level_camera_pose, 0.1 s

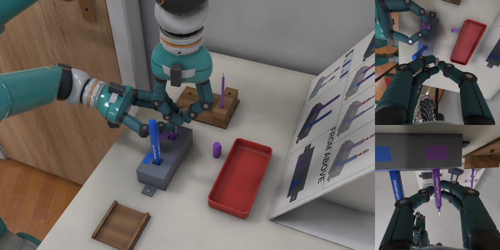R -52 557 543, 93 25 -27, 28 0 96, 7, tips 0 -13 145, 12 12 146, -12 12 146. L -23 457 463, -4 100 4, 98 5 -21, 0, tips 0 8 145, 12 -12 146, -12 -3 144. Camera 638, -2 72 69, 100 3 0
R487639386593525473528500596007t500500500i500500500m500500500 L494614366496600504598505479000t500500500i500500500m500500500

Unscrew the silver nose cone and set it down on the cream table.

R488639386593524474527500596000t500516493i500491497m500487494 L495616361498600506581505441000t500491496i500512495m500503498
